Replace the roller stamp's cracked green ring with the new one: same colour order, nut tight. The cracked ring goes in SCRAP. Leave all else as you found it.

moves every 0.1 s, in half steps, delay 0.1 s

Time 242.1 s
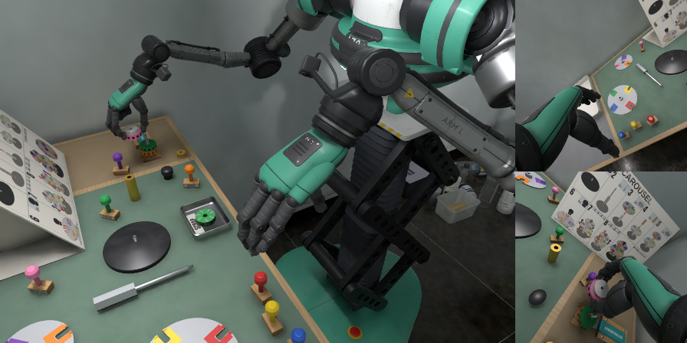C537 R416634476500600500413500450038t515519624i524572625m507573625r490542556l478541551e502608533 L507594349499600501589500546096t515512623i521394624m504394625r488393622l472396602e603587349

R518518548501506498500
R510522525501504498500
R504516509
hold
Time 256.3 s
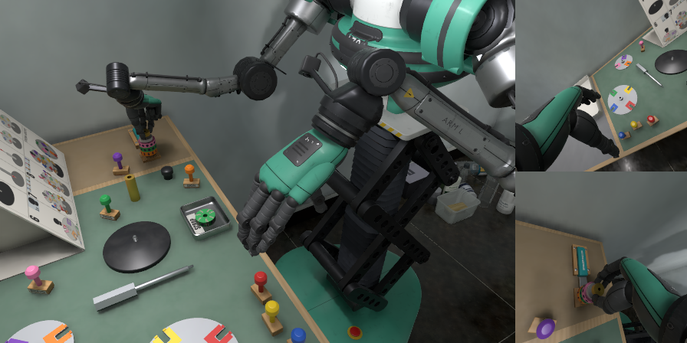C537 R419640485499600501511499599018t515530624i524563625m506562625r490543556l478541551e497603486 L507594349499600501589500546096t515512623i521394624m504394625r488393622l472396602e603587349

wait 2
Rt503516495
R501502502498496499500t501508498i499495498m500498499
R501504502498488499500t500499500i500501500m500501500
R501504502498460499500
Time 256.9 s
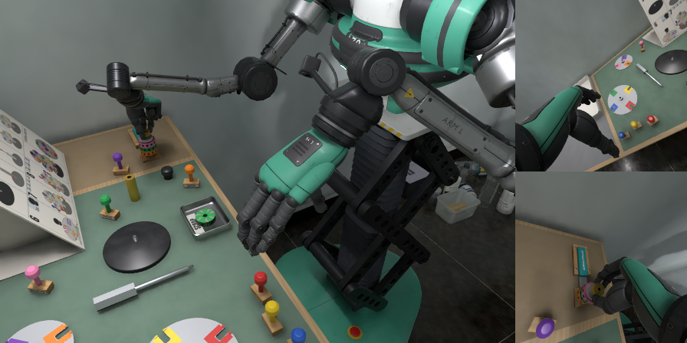C537 R419640485500600500509500600019t515529624i524564625m506562625r490543556l478541551e497603487 L507594349499600501589500546096t515512623i521394624m504394625r488393622l472396602e603587349

R499504502500430500500t500499500i500502500m500502500
R501502502500404500500t500498500i500502500m500503500
R499500502499390502500t500497500i500503500m500504500e557556586
R499498502499382504500t499496500i500504500m500505500r500500503l500499503e541540628
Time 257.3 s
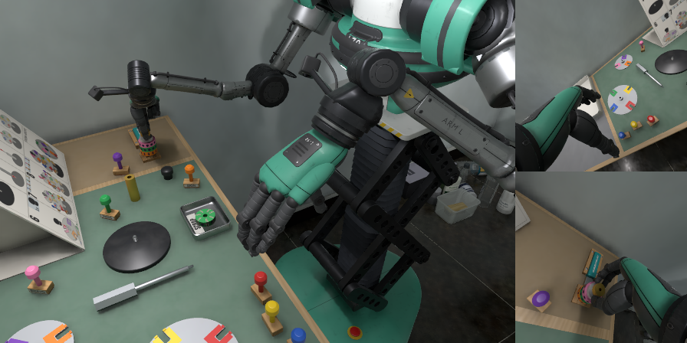C537 R419641485501600500457501590025t516526624i524566625m506565625r490543556l478541551e504612494 L507594349499600501589500546096t515512623i521394624m504394625r488393622l472396602e603587349

R500498500499378502500r500499504
R502498501499376502500t500499500r500498507l501497504e529506626
R500498500499378502500r500499504l501499505
R500496500498378501500r500500503
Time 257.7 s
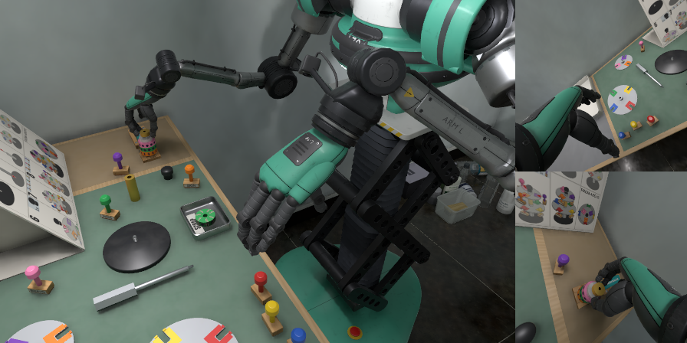C537 R420641485501600501403500525032t515523624i524570625m506570625r490541562l479539556e512617519 L507594349499600501589500546096t515512623i521394624m504394625r488393622l472396602e603587349

R499496498498378501500m501500501r500500502l500500503
R498496499498378501500
R498498501498380501500r500499501
R498496501496380501500r500499501
